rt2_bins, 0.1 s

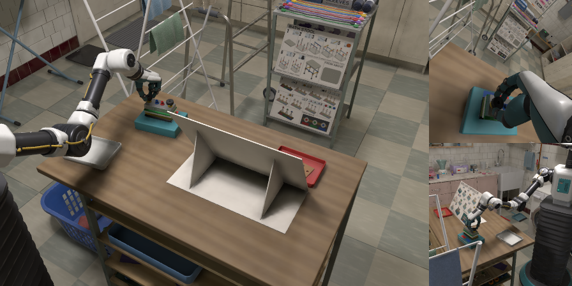R 637 -421 128, 0 1 -100, 83 -55 -1, 18, tips 14 30 123, 24 64 125, 6 64 124, -9 40 60, -21 40 54. Base. Camera -612 -786 993, 76 7 -65, 9 -100 -1

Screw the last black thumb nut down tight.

0 128 128 128 128 128 89 245 128 128 128 128 128 128 128 128 128 128 128 128 128 128 127 128 128 128
